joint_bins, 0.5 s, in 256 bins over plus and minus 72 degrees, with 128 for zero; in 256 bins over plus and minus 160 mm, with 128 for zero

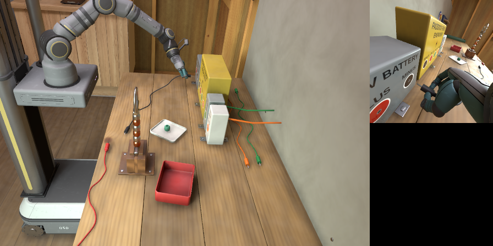R joints -33 48 -17 79 -43 54 150, 614 76 45, 50 -1 -87, -1 -100 0, 4, tips 17 26 91, 16 48 92, 5 38 52. Torso joints 518. Base. Camera 487 -1123 644, 9 81 -58, 100 -6 8

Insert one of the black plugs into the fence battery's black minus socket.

132 130 131 121 131 131 119 0 128 128 128 128 128 128 128 128 128 128 128 128 128
